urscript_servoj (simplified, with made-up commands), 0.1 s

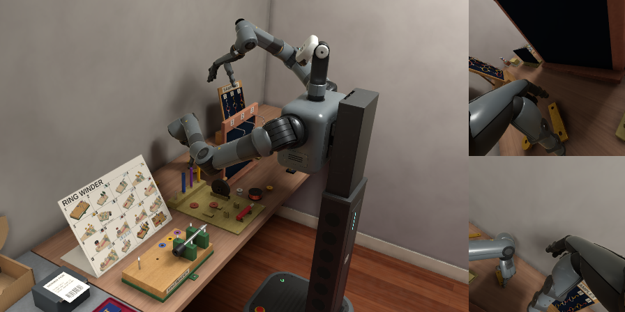R joints 90 61 -45 105 -104 101 -121, 501 -67 432, 0 0 -100, 100 0 0, 96, tips 17 -13 122, 29 106 123, 6 107 125, -18 107 121. L joints 52 23 -45 72 86 -83 -70, 566 -1 40, 0 0 -100, 41 91 0, 65, tips 17 9 123, 29 -101 125, 6 -44 75, -13 -40 67. Torso joints 656. Base. Camera -501 1527 1069, 44 -76 -47, -85 -52 4
right: servoj([1.5668, 1.0670, -0.7842, 1.8269, -1.8090, 1.7589, -2.1163])
right: rq_move(0)
right: set_thumb([0.017, -0.013, 0.122])
right: set_index([0.029, 0.106, 0.123])
right: set_middle([0.006, 0.107, 0.125])
right: set_ring([-0.018, 0.107, 0.121])
left: servoj([0.9052, 0.3976, -0.7802, 1.2570, 1.5062, -1.4447, -1.2212])
left: rq_move(83)
left: set_thumb([0.017, 0.009, 0.123])
left: set_index([0.029, -0.101, 0.125])
left: set_middle([0.006, -0.044, 0.075])
left: set_ring([-0.013, -0.040, 0.067])
set_torso([0.656])
set_base([0.000, 0.000, 0.0000])

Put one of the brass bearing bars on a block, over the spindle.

left: servoj([0.9041, 0.3899, -0.7837, 1.2403, 1.5028, -1.4378, -1.2321])
left: set_ring([-0.013, -0.041, 0.067])
set_base([0.000, 0.000, -0.0001])
